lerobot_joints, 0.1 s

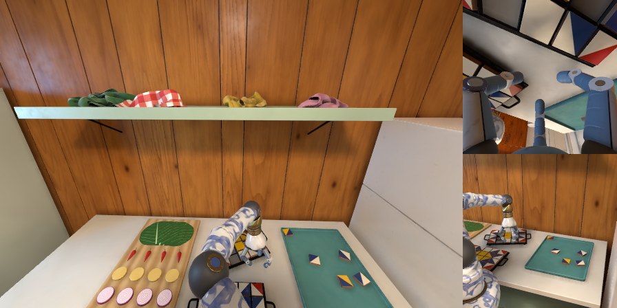R joints -48 72 -76 82 58 83 46, 558 53 64, -16 -15 -98, 29 -95 10, 59, tips 0 -37 139, 33 20 140, -32 19 139. Torso joints 504. Base. Camera 33 154 768, 93 3 -35, 4 -100 0
{"j1.pos": -48.3, "j2.pos": 72.1, "j3.pos": -75.7, "j4.pos": 81.9, "j5.pos": 58.0, "j6.pos": 83.0, "j7.pos": 46.3, "grip.pos": 42, "thumb_x.pos": 0.0, "thumb_y.pos": -37.5, "thumb_z.pos": 139.4, "index_x.pos": 32.9, "index_y.pos": 19.6, "index_z.pos": 140.0, "middle_x.pos": -32.2, "middle_y.pos": 18.6, "middle_z.pos": 139.1, "t1.pos": 503.6, "forward.pos": 0.0, "left.pos": 0.0, "turn_left.pos": 0.0}

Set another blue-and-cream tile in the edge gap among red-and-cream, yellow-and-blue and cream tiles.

{"j1.pos": -45.1, "j2.pos": 71.2, "j3.pos": -75.7, "j4.pos": 85.1, "j5.pos": 56.3, "j6.pos": 79.3, "j7.pos": 33.4, "grip.pos": 42, "thumb_x.pos": 0.0, "thumb_y.pos": -37.5, "thumb_z.pos": 139.4, "index_x.pos": 32.6, "index_y.pos": 19.5, "index_z.pos": 139.9, "middle_x.pos": -32.0, "middle_y.pos": 18.6, "middle_z.pos": 138.7, "t1.pos": 503.2, "forward.pos": -0.1, "left.pos": 0.1, "turn_left.pos": 0.0}
